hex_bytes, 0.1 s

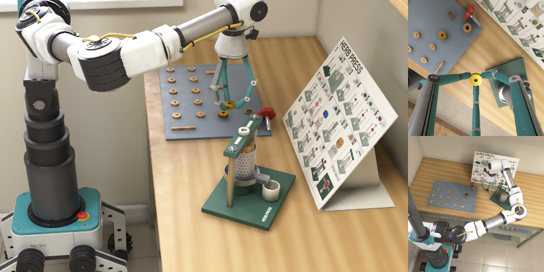R 81 866 1466, 0 100 0, 28 0 -96, 26, tips 0 -20 198, 16 10 199, -17 10 199. Base. Camera 1025, 1 55 83, 100 -2 0

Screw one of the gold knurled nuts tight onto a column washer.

78E8E67788027E872CEE8800800800800800800800800800800800800
